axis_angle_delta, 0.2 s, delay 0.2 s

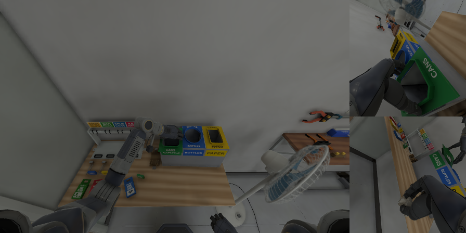R 190 -210 842, 44 0 -90, 55 79 27, 14, tips 16 27 125, 21 55 126, 4 57 126, -13 51 123, -28 51 109. L 548 21 1080, 43 -1 -90, 3 100 0, 96, tips 14 12 123, 21 -106 123, 5 -105 125, -12 -101 122, -28 -99 105. Base. Head 0 42. Camera 116 0 1649, 74 0 -67, 0 -100 0

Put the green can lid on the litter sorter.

right position: 0.0 0.0 0.0; gripper: 0.0; thumb: 0.0 0.4 -0.1; index: 0.0 -0.2 -0.1; middle: 0.0 -0.1 0.0; ring: 0.0 -0.1 -0.1; little: 0.0 0.0 0.0
left position: 4.5 -0.1 -0.4; rotation: -0.31 -0.94 0.13 0.5; gripper: 8.8; thumb: 0.0 -1.7 0.3; index: 0.0 1.1 0.3; middle: 0.0 1.1 0.0; little: 0.0 -0.1 -0.1
base: 0.0 0.0 0.0
head: -0.1 -0.1
